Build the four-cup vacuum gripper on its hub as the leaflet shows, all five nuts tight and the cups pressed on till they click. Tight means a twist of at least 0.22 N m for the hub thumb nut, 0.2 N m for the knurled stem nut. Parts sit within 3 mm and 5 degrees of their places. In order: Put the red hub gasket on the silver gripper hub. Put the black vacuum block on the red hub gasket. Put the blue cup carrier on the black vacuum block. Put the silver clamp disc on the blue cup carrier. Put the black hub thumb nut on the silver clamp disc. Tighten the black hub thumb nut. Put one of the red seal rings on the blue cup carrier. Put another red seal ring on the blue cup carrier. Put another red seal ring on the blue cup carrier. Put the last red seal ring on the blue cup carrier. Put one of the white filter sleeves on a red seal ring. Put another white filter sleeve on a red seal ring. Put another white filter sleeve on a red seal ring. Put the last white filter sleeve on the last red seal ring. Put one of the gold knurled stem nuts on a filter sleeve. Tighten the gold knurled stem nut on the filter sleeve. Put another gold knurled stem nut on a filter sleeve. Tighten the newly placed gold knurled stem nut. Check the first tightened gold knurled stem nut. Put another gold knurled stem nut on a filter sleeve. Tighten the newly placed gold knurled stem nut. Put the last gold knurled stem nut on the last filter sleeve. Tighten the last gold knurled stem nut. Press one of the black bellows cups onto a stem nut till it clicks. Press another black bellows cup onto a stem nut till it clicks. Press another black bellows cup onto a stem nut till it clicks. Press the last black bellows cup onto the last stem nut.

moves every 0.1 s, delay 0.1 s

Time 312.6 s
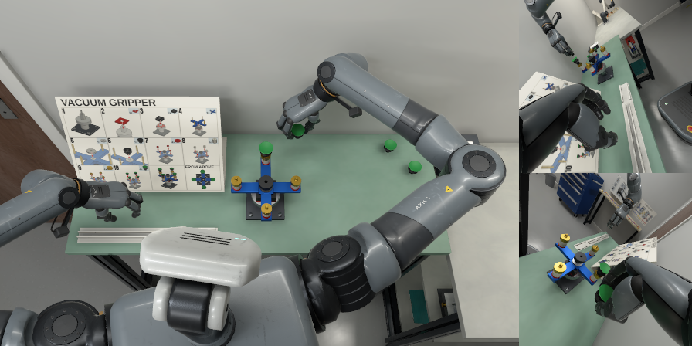C563 R518725395500600500404500471023t517527623i525567625m506566624r487541560e592662335 L414742348500600500406500465036t517480624i526428624m506427624r487459567e356654270

R445485462500489500500e490500514
R444497461499489501500t501503500m500499499e486506519
R445507462499490501500
R455519469500493501500r500500501
R467526477500495501500m500498500
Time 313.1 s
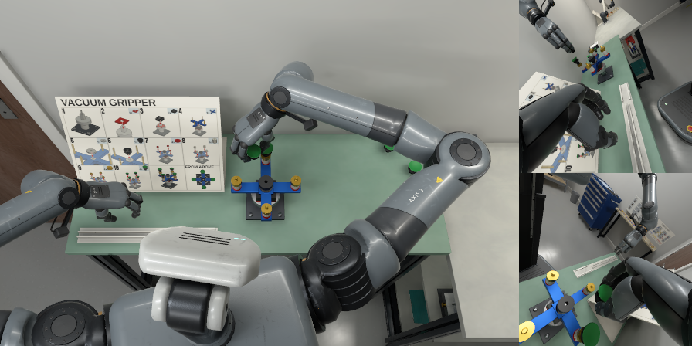C563 R490722374500600500412500452023t517527623i525567625m506566624r487541560e585666345 L414742347500600500406500465036t517480624i526428624m506427624r487459567e356654270

R483526488t500504499
R495520496500499501500t500505499i500497499r500500499
R501512500
R501505500500500500500t500504499
Ri500497500r500500501
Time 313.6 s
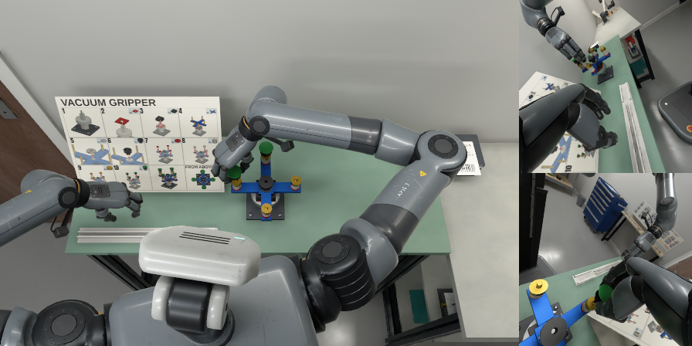C563 R484733369500600500414500449024t517527624i525567624m506566624r487541560e582671347 L414742348500600500406500465036t517480624i526428624m506427624r487459567e356654270

hold
hold
hold
R501503501499500501500
R501506502498500501500
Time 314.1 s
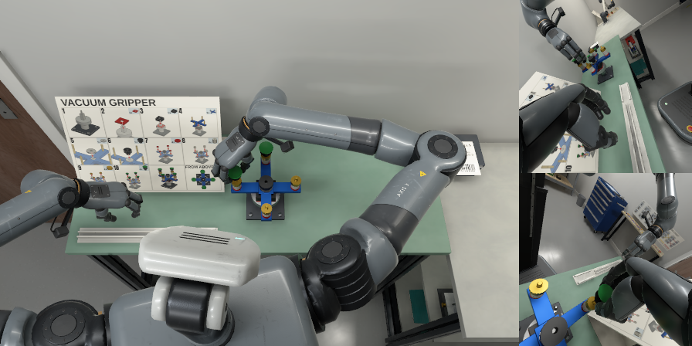C563 R483733369500600500414500449024t517526623i525567625m506566624r487541561e582672347 L414742348500600500406500465036t517480624i526428624m506427624r487459567e356654270

R501507501
R500507500
R500505500
hold
hold
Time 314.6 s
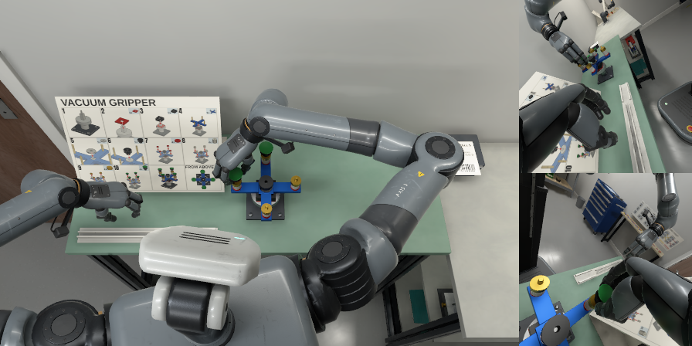C563 R484736370499600498414498449025t517526624i525567625m506566624r487541561e582673347 L414742348500600500406500465036t517480624i526428624m506427624r487459567e356654270

hold
R500501500t501510498i500495498m500496498
R500503500t502517496i499491498m500493497
R500504500t503525492i499487496m500489495r500500498
R500503500t503525492
